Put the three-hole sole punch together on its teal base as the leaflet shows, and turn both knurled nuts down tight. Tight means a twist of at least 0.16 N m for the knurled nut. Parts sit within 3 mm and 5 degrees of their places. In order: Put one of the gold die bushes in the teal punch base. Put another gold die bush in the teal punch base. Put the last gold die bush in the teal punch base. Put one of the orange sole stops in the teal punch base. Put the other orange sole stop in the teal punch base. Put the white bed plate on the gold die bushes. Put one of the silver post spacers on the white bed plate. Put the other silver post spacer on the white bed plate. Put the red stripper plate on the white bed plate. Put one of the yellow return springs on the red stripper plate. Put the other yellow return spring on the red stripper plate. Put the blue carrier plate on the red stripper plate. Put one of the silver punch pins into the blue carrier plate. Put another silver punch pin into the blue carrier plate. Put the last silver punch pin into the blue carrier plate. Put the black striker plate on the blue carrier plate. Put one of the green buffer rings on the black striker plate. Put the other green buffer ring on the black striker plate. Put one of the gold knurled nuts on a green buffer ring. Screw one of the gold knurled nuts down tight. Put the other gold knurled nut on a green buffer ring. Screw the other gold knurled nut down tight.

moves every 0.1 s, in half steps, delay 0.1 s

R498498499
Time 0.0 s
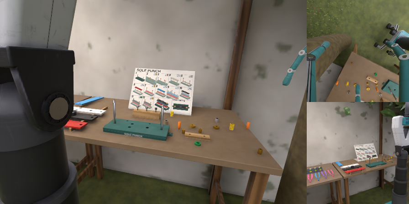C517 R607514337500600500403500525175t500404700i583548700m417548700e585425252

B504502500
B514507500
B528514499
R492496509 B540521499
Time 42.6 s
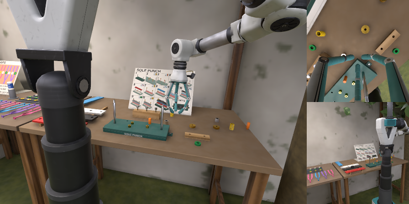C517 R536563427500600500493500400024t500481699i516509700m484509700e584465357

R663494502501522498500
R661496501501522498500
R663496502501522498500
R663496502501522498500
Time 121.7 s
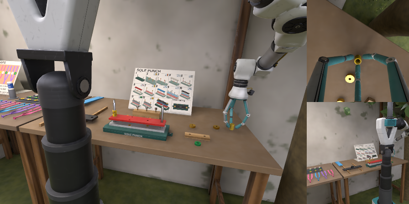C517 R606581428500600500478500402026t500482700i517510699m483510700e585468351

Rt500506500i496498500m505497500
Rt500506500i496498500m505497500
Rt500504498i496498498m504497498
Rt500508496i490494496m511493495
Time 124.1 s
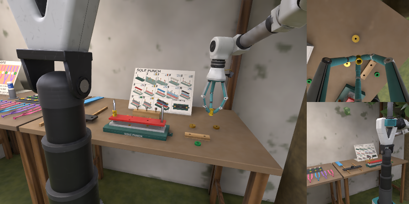C517 R571558422501600501478501402014t500489699i514508699m489507699e588457339

R349442472t500511497i483491493m516492494
R349442472t500507498i486493495m511494496e498498532
R351444473e497506541
R355448473e494510553
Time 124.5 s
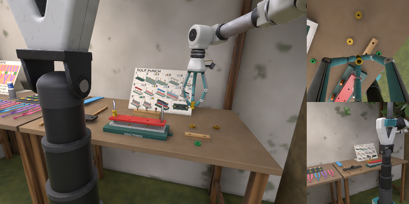C517 R546549417501600501478501402014t500489699i514508699m489507699e588457341

R361452475
R379464477
R399476480
R430496486
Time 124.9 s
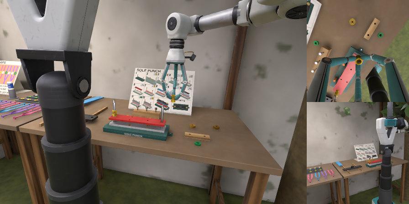C517 R523541413501600501478501402015t500488699i514508699m489507699e586460352

R458512492
R480514494
hold
hold
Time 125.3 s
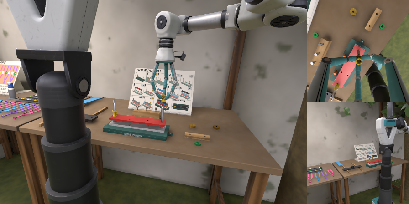C517 R514542412500600500478500402015t500488699i514508699m489507699e584463359

R497500498i485492494m512495496
hold
hold
hold
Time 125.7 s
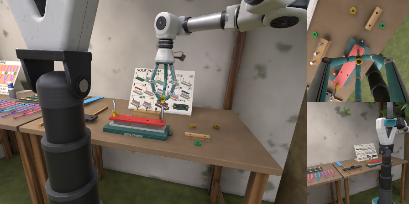C517 R514542412500600500478500402015t500489699i514508699m489507699e584463359

hold
R497502498
R498506496
R498510496
R498512499
R498512499
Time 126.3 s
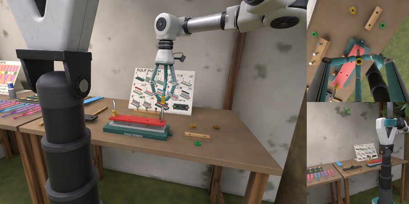C517 R514544411500600500478500402015t500489699i514508699m489507699e584464358

R497512501
R496512500
R496512500
R497512498
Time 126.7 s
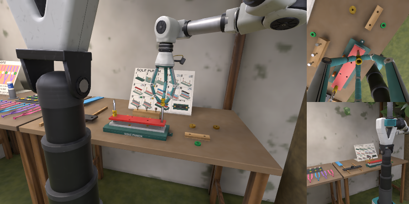C517 R514546411500600500478500402015t500489699i514508699m489507699e584465358

R498512499
R498512499
R498510499
R497506498
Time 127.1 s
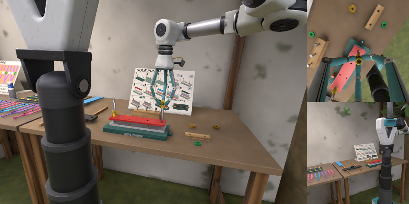C517 R514548412500600500478500402015t500489699i514508699m489507699e584466358

R497502498
Ri484492494
hold
hold
R498518499
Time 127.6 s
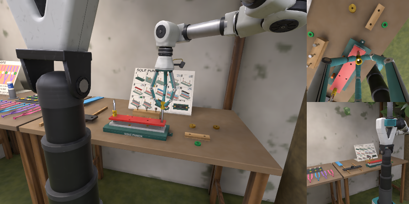C517 R514550411500600500478500402015t500489699i514508699m489507699e584466358

R498540499
R498564499
R497574498
R497568498e495520497
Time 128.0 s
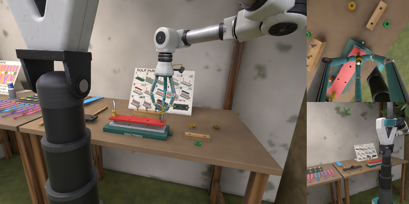C517 R514557412500600500478500402015t500488699i514508699m489507699e583468358

R497556498t501506498i487494495m510496496e497514498
R498534499t500502500i496498499m503499499
Rt500499500i501500500m499500500
Rt500499500i501501500m499501500
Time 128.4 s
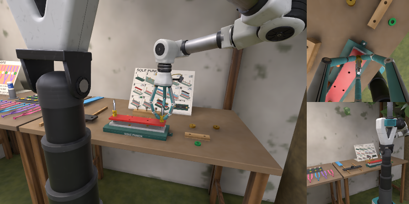C517 R514566412500600500478500402016t500488699i515508699m488508699e582472359

Rt500498500i501501500m499501500
Rt500498500i502501500m498501500
Rt500494500i504502500m495503500
Rt500494500
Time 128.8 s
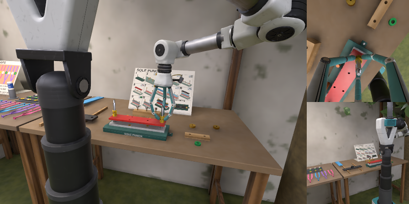C517 R514566412500600500478500402023t500484699i518510699m485509699e582472359

Rt500495500i501501500m497501500
hold
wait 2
R497478498
R497454498
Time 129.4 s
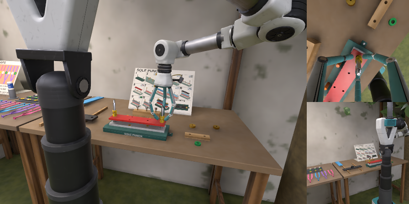C517 R514566412500600500478500402030t500479699i519511699m482511700e582472359

R498420499
R497398501t500497500i502501500m497502500
R501392510t500491500i507504500m492504500
R507400526t500486500i512507500m488507500
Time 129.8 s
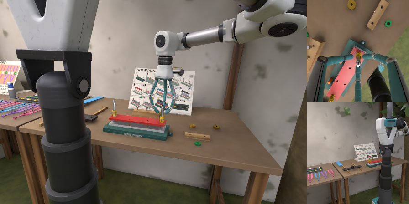C517 R514556412500600500478500402031t500478699i519511700m481511700e583468358

R520422561t500484500i514508500m486508500
R534444595t500484500i515508500m485509500e495478537
R544468624t500484500i515508500m485509500
R549482634t500484500i515509500m485509500
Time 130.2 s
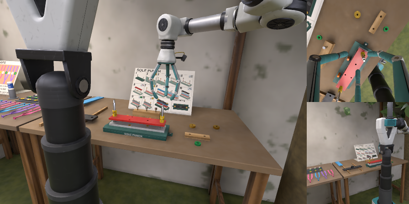C517 R518541422500600500478500402075t500456699i538522700m462522700e583463364

R548492629t500487500i512507500m489506500
R542496615t500493500
R535498594
R526502571m499501500
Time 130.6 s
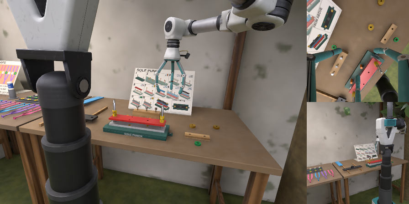C517 R526540442500600499478499402105t500441699i551529700m449529700e580463372

R513502542
hold
R500498504
hold
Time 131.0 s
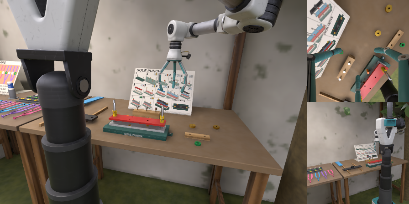C517 R529540451500600500478499402106t500441699i552530700m449530700e578464377

hold
B499501501
B496503509
B489507523
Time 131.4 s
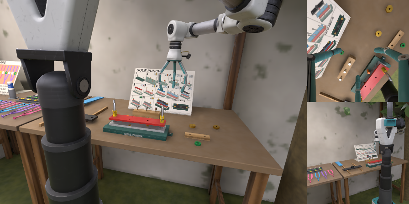C517 R529540451500600500478500402106t500441699i552530700m449530700e578464377

B480511540
B473515554
B469518564
B466519569
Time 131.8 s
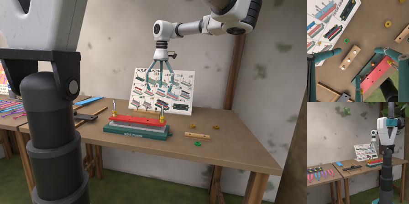C517 R508540454500600500491500400106t500441699i552530700m449530700e567464385

B465518570
B467517566
B472515558
B478512545
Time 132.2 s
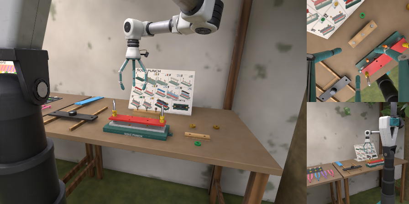C517 R473540452500600500511500401106t500441699i552530700m449530700e546464397

B485508530
B494503514
B504499511
B514498522
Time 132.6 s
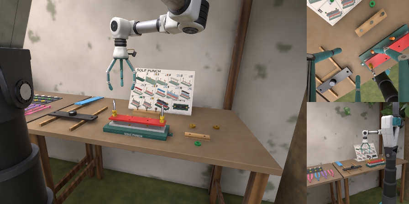C517 R462540450500600500518500402106t500441699i552530700m449530700e536464401

B523497538
B530497552
B536497563
B539497569
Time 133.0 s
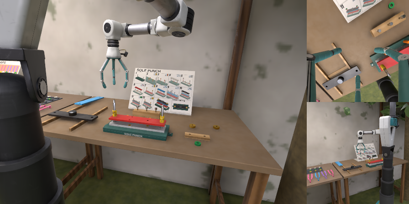C517 R445541465500600500530500405106t500441699i552530700m449530700e527464421

B540496570
B538496567
B533496558
B526497546
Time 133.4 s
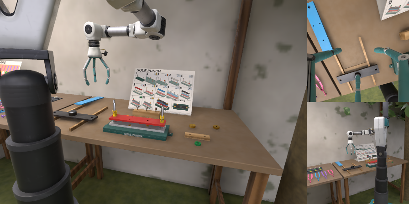C517 R414541483500600500549500413106t500441699i552530700m449530700e502464456

B517497531
B508499515
hold
hold
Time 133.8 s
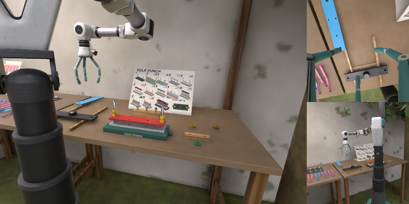C517 R401541487500600500555500417106t500441699i552530700m449530700e488464471

hold
hold
R495510516500492500500
R487522535499480502500
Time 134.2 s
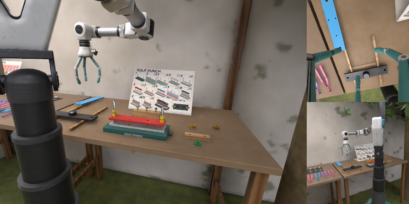C517 R401540487500600500555500417106t500441699i552530700m449530700e488464471

R478542567497464501500
R469560592496452502500
R463574609496444502500
R459580619496442502500
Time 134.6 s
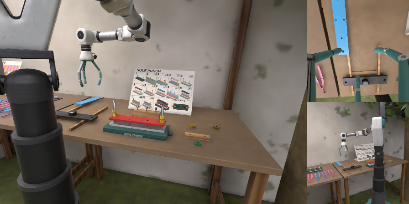C517 R397550501499600497574498433106t500441699i552530700m449530700e480467472

R461584620498442503500
R462588614498442503500
R469588596500446504500
R476582575500452504500
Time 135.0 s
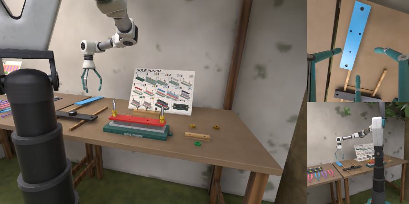C517 R391563518499600494590498457106t500441699i552530700m449530700e467472473

R484568547502468504500
R492552523503482502500
R496532507
hold
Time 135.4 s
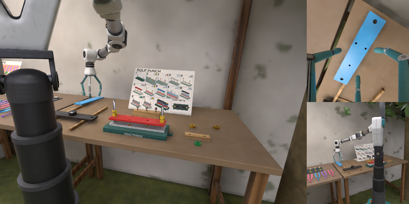C517 R389574527499600493597499474106t500441699i552530700m449530700e452476472

R499502497
hold
hold
hold
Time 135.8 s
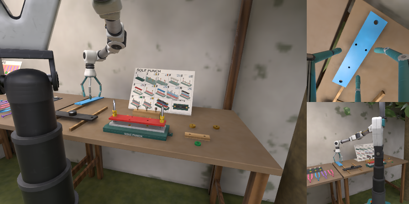C517 R389576527499600494597500475106t500441699i552530700m449530700e451477471

hold
R498496499
hold
hold
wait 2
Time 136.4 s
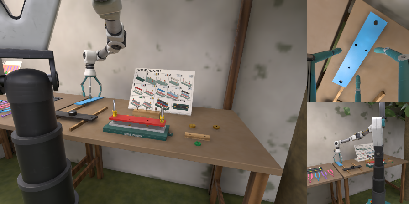C517 R388576527499600494597500475106t500441699i552530700m449530700e451477471

R500512496499498502500
R500528493
R500538493
R500536493502500501500
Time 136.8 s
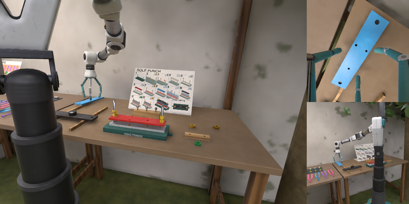C517 R388578527498600493597500475106t500441699i552530700m449530700e450478471

R499524494
hold
hold
Rt500503500i498499500m502499500
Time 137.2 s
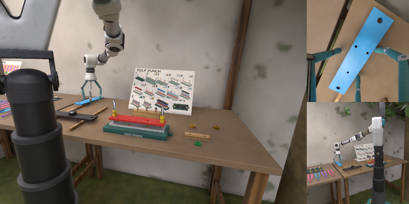C517 R388583527498600494597501475106t500441699i552530700m449530700e449481470

R500496496t500505500i496498500m504498500
Rt500505500
Rt500505500i496498500m504497500
Rt500505500i496498500m504497500
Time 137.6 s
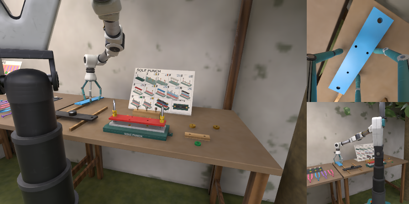C517 R388583527498600494597501475098t500446699i549528700m452528700e449481470

Rt500505500i496497500m504497500
Rt500505500i496497500m499500500
Rt500505500i496497500m499500500
Rt500505500i496497500
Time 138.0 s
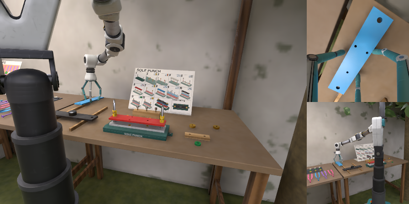C517 R388583527498600494597501475088t500453699i544526700m454527700e449481470

Rt500505500i496497500
Rt500505500i500499500
Rt500505500
Rt500505499i493495499m507496499
Rt500510498i484490497m515491498
Rt500515497i478486496m520488497
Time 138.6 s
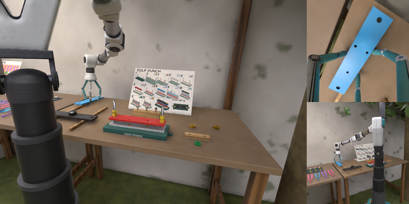C517 R388583527498600494597501475083t500458700i543526700m455527700e449481470

Rt500516497i484487497m514489498
Rt500522496i489485498m510488498
Rt500519497i493484498m506487499
Ri494483498m506486499
Ri494482498m505485499
hold
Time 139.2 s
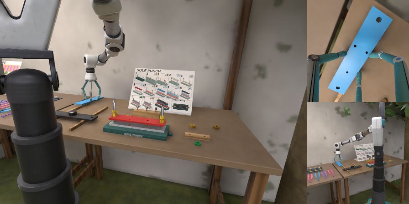C517 R388583527498600494597501475069t500458699i531523698m466524699e449481470

R499484494t500519497i497483499m502486499
R502462489t500518497i498483499m501487499
R511438469i499485499m499487499
R524418437t500518497
R537412402i499487498m499488499
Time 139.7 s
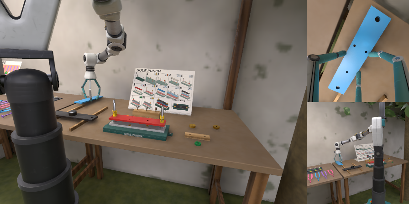C517 R389579525498600494597501475070t500457699i533521699m465522699e453479471

R547412376501500498500m499489499
R552418360501500498500
R554424349503500499500i499487499
R556428346501500498500
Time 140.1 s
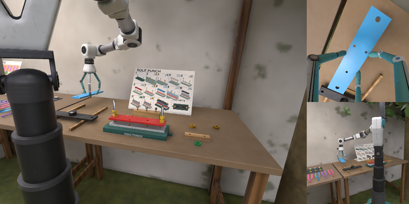C517 R395565508498600496597501475070t500456699i532521699m465522699e475473472

R556430346501500498500
R556430346
R554430347501500498500
R554432349
